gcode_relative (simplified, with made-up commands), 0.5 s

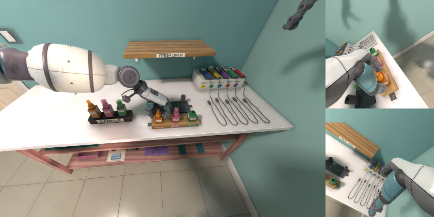R 556 -464 464, 0 0 -100, 100 0 0, 119, tips 21 -14 152, 30 130 154, 6 130 155. L 612 -22 81, 0 0 -100, 2 100 0, 49, tips 21 -24 154, 33 -93 155, 9 -93 155. Base. Head -5 45. Camera 227 -8 518, 70 -7 -71, -10 -100 0

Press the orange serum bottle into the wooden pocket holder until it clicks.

T2 G91 G1 X0.0 Y0.2 Z-5.5 A0.0 B0.0 C0.0 S45.3
T2 M100 (thumb) -0.1 -4.3 0.0
T2 M100 (index) -0.5 2.5 0.2
T2 M100 (middle) 0.0 2.2 -0.1
